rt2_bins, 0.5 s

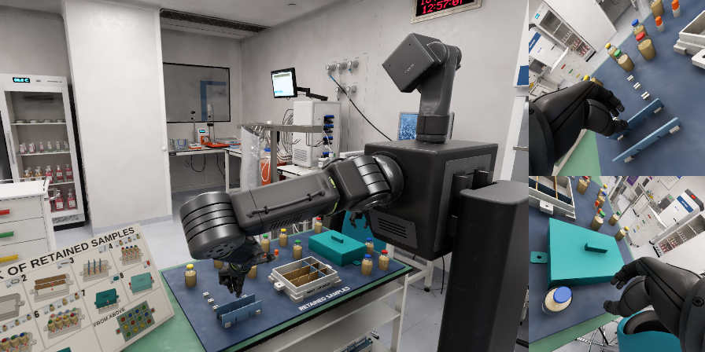R 495 -332 1013, 0 0 -100, 71 70 1, 29, tips 13 18 104, 20 60 106, 5 60 105, -8 34 56, -18 33 50. L 395 332 981, 0 1 -100, -100 0 0, 14, tips 12 -26 105, 20 -53 105, 5 -52 105, -8 -33 55, -18 -33 50. Base. Camera -328 695 1515, 82 -53 -22, -54 -84 1

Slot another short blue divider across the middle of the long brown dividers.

0 128 128 128 128 128 128 161 128 128 128 128 128 128 128 128 128 128 128 128 128 128 128 129 127 109 128 128 128 211 128 128 128 128 128 128 128 128 128 128 128 128 128 128 128 128 128 128
